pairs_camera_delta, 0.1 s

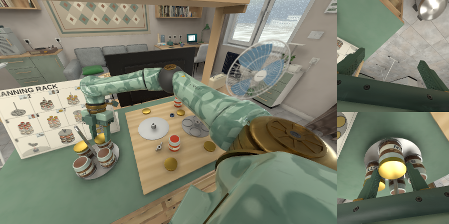R -291 108 493, -8 94 34, 97 15 -18, 54. L -460 219 17, -33 53 78, -62 50 -61, 110. Base. Head -52 39. Camera 490, 0 -78 -63

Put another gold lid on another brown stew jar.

R: position x=-1 y=+6 z=+5 rotation rx=+0.0 ry=+0.1 rz=-0.1 grip=+11 | L: position x=+0 y=+0 z=+0 | base forward=+0 left=+0 turn_left=+0.0
